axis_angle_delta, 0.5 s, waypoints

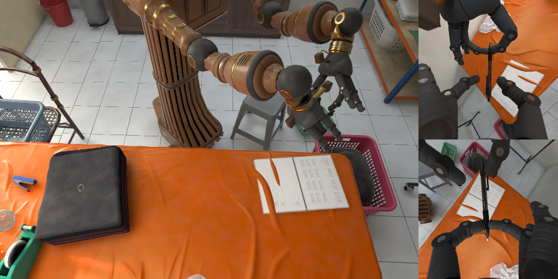R 799 -164 1232, 25 38 -89, 97 -10 22, 5, tips 0 -15 129, 23 81 144, 0 7 130, -23 80 144. L 784 -87 1266, 39 -63 -66, -82 9 -57, 31, tips 0 25 145, 23 -101 131, 0 -24 147, -23 -98 134. Camera 929 -683 1878, -39 36 -84, 68 74 0

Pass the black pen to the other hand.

right position: 0.0 0.0 0.1; rotation: -0.55 -0.58 0.61 0.3; gripper: 0.0; thumb: 0.0 0.3 -0.1; index: 0.0 0.4 -0.2; middle: 0.0 -0.4 -0.2; ring: 0.0 0.4 -0.2
left position: 0.3 -0.4 -0.4; rotation: 0.96 0.17 0.22 0.1; gripper: 3.2; thumb: 0.0 0.0 0.0; index: 0.0 -0.2 -0.2; middle: 0.0 0.0 0.0; ring: 0.0 -0.5 -0.4
